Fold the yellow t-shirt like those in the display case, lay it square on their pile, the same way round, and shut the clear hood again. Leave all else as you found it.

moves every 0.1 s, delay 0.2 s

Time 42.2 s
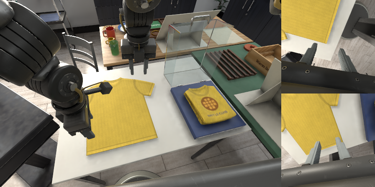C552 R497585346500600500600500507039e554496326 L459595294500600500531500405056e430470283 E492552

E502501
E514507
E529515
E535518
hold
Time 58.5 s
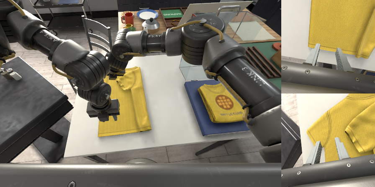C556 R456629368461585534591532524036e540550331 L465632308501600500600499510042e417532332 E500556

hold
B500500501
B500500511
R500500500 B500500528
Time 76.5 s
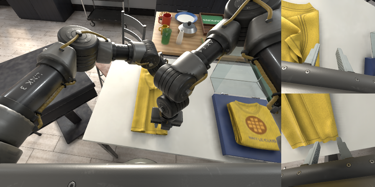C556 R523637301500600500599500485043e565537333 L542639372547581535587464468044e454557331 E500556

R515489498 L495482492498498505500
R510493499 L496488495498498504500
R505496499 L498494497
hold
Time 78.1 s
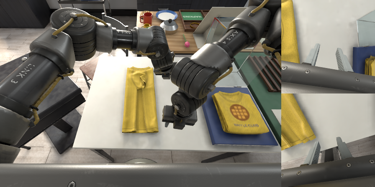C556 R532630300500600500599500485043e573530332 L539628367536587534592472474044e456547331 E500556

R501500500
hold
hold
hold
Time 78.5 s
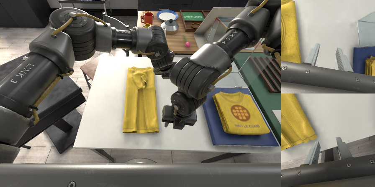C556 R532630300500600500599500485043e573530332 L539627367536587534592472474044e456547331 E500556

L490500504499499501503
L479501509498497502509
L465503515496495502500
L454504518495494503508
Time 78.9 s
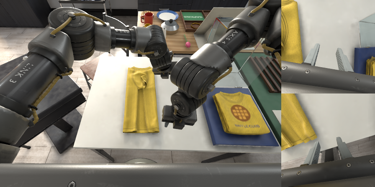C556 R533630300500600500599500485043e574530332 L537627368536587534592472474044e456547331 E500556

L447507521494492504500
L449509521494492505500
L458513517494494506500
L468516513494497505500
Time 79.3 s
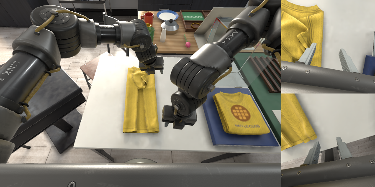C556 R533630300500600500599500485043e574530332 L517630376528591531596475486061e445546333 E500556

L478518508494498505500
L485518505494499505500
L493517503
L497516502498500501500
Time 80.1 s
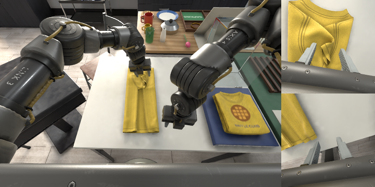C556 R533630300500600500599500485043e573530332 L503643382518596520598483493061e445553333 E500556

hold
hold
hold
L502500499
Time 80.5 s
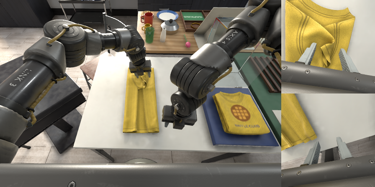C556 R532630300500600500599500485043e573530332 L504645382518596520598483493061e446555333 E500556

L505500499
L508500499
L510500499
L513501498501500499500
L514501498
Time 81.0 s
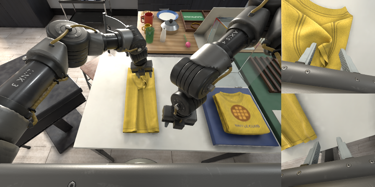C556 R533630300500600500599500485043e574530332 L506645382518596520598483493061e448555333 E500556

L515500499501500498500
L516499500502500498500
L516499499
L516499499501500498500
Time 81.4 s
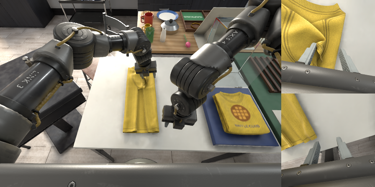C556 R533630300500600500599500485043e574530332 L511645381520596521598481493061e452556332 E500556

L515499499501500498500
L515499499502501497500
L516500500502501497500
L516500500502501496500
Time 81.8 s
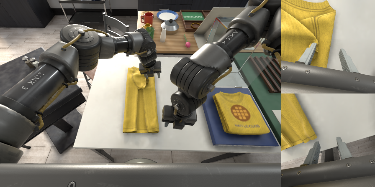C556 R532630300500600500599500485043e573530332 L519645381523595523597479492061e456557331 E500556

L516498499502501495500
L514495497502501495500
L510489495502501497500
L505482492e496486504
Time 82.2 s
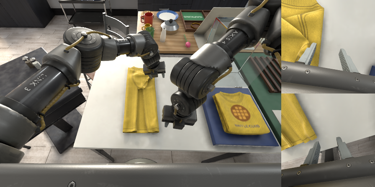C556 R532630300500600500599500485043e573530332 L525644381529592526596473490061e458558330 E500556

L500478490501500501500e495480504
L497477490500500502500
L497480492
L497486494500499501500
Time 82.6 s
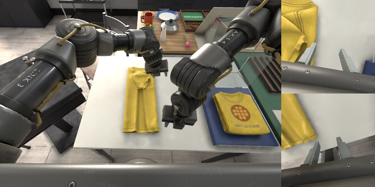C556 R532630300500600500599500485043e573530332 L527637377529592527596473489061e456553331 E500556

L498493497
hold
hold
R500500500500501500500 L495499497499498500500
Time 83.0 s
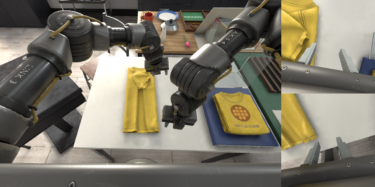C556 R533630300500600500599500485043e574530332 L526632375528592528596474490061e454548332 E500556

R500500501500503500500 L490498494497496500497
R500500501500506501500 L483497490496493500500
R500501502500508501500 L478497487495491499500
R500501502500509501500 L473497484493488499500
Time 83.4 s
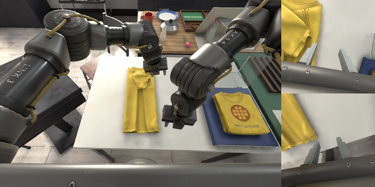C556 R533630300500600500598500482043e574530332 L524631374527593526596473495058e452548332 E500556

R499501503500510501500 L470496481492486499495
R499501503500511501500 L468496478492486500500
R499501502500511501497 L468497477492486499500
R498501502500511502500 L470497476492486499500
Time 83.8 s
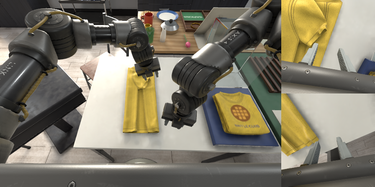C556 R532631301498600500595502469043e576530332 L512630367524594522595472514053e441548334 E500556

R497501502500512502500 L469498474492485500496
R497502502499514501500 L470499472492484500500
R497502501499515501500 L471500471492484500500e475499498
R496502501499516502500 L472500469492483500500e477495498
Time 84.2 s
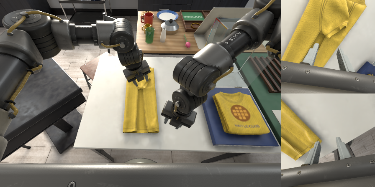C556 R532631302496600500588504453040e578531332 L499629356521596517589474537049e428548334 E500556

R495502502499517502500e502502500 L473500468492483500496e480489497
R494503502499518502500e498501500 L476501467492483500500e482492497
R493503501499518502497e498500501 L478502467492483500500e483496497
R493503501499517502500e498502501 L481503467492483500500e488493496
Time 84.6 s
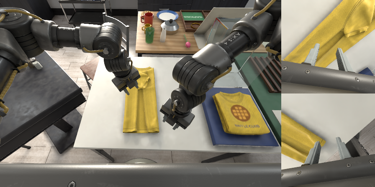C556 R530632303494600500574504433040e578532332 L487629344518598511577479560045e418546333 E500556

R493504501499517501500e496506501 L484504467492483501496e492492499
R492505501499517501500e496505502 L489504468493483501500e497498500
R492504501498516502500 L493505470494484501500e499505500
R491505502498516502500 L497506472495484500500
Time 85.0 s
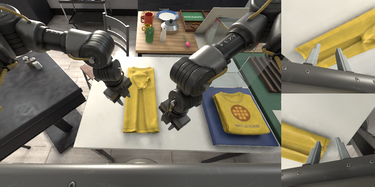C556 R527634303492600500557505418037e577533332 L481630331516598506562485577041e412543331 E500556

R491506502498516502500 L500507473495484500497
R491506501499515502500 L503508475495484500500
R491506501499515502500e497505502 L504508477496485501500e513505503
R492506501498515502500e497506501 L505508480496485501500e516500504
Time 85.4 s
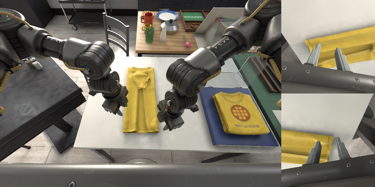C556 R523636304489599500533503406037e576536333 L479632318515599502539493592038e413546332 E500556

R492506501498514501500e497508501 L506508482496486500500e516494504
R492506501499511501500e495508501 L506508485497489500500
R493505501499508501500 L505507488498492500500
R494506501500506500500 L504509491499494500500
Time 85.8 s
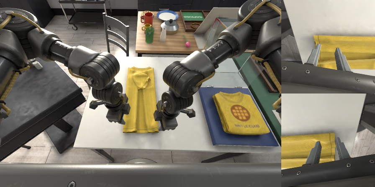C556 R519639305487599500513502401037e574539333 L481636310514599500519498598038e418547333 E500556

R494506501500505500500 L505509493499495500500
R494506500499505500500 L504509495499496500500
R495505499499505500500 L504508497499496500500
R496505500500504500500 L504507498500496500500
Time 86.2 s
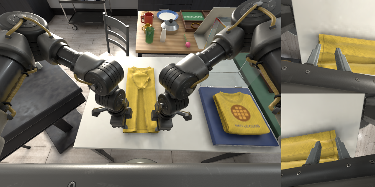C556 R517641305486599501504501400037e571541334 L483639306514599499510500600038e423549333 E500556

R497504501500503500500 L503507499500496500500
R498503500499503500500 L501506499
R498502499 L501504500500498500500
hold
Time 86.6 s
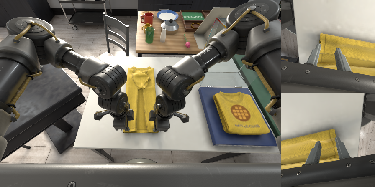C556 R515643305486599501498500400037e569544334 L484643306514599499504500600038e425553333 E500556

hold
R500500500
hold
R500501500 L500500500
R501505500 L499505501
R502510500 L498510502
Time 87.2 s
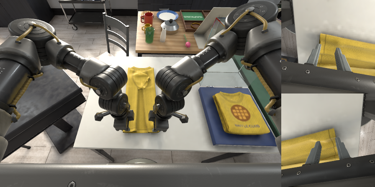C556 R515644305486599500497500400037e569544334 L485643306514599500503500600038e425554333 E500556

R501512501 L499512502
R499511501 L501511501
R499507500500500500497 L501507500
R499504500 L501504499
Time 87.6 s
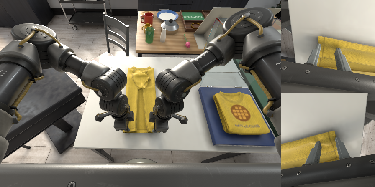C556 R515648305486599500497500400037e570548334 L484647306514599499503500600038e424557333 E500556

R500502500 L500503499500500500497
R500502499 L500503500500500500496
R500502500 L500502500500500500509
R500503500 L500502500
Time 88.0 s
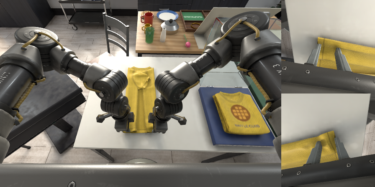C556 R515649305486599500497500400034e570550334 L485649306514599500503500600036e425559333 E500556

L500502500
R500502500500500500503 L501502500
R499502500 L501502500
R499502500500500500503 L500502500
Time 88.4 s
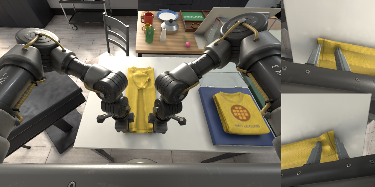C556 R515650305486599500497500400034e569551334 L485650306514599500503500600036e424560333 E500556

R500501500500500500497
hold
hold
hold
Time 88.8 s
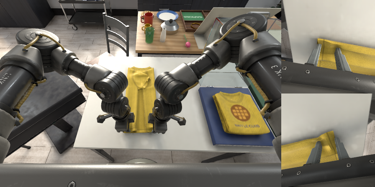C556 R515650305486599500497500400035e569551334 L485650306514599500503500600037e425560333 E500556

hold
R500501500500500500496 L500501500500500500494
L500502501
R500502501500500500494 L500502502500500500490
R500502502 L500502503
R500502503500500500494 L500502503500500500493
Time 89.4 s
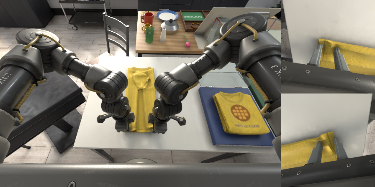C556 R515650305486599500497500400025e569551334 L485650307514599499503500600027e425560333 E500556

R500502504 L500502504
R500502504500500500495 L500502504500500500494
R500502504 L500502504
R500502504500500500494 L500502504500500500495
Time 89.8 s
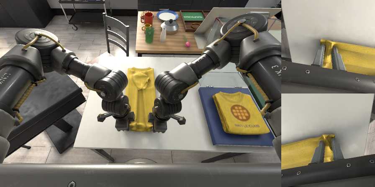C556 R515650307486599501497500400016e570551334 L485650308514599499503500600015e424560333 E500556

R500502504 L500502504
R500502504500500500495 L500502504500500500495
R500502504500500500495 L500502504500500500495
L500503504
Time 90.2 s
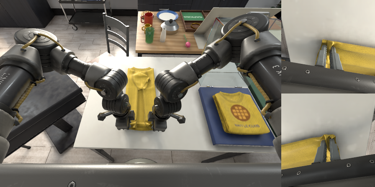C556 R515650308486599501498500400005e570551334 L485650309514599499503500600007e424560333 E500556

R501503502
hold
R501502501499501500490 L500502501
hold
